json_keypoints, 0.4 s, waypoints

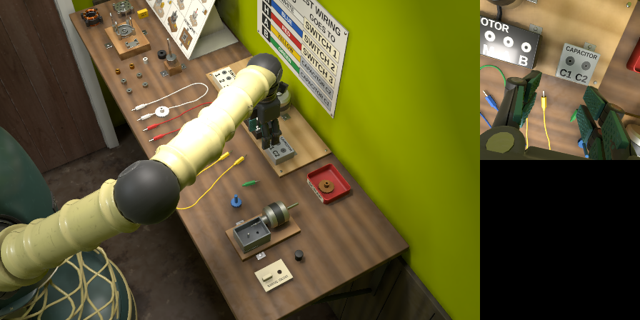R 799 -33 109, 0 -1 -100, 19 -98 1, 62. Camera 473 -914 1246, 17 57 -80, 95 -31 -2
{"arm": {"points": [798.7, -32.2, 229.4, 791.5, 7.3, 109.0, 806.8, -73.6, 109.7]}}

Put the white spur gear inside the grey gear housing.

{"arm": {"points": [698.5, 78.9, 223.9, 690.5, 119.0, 103.8, 705.8, 38.1, 104.0]}}
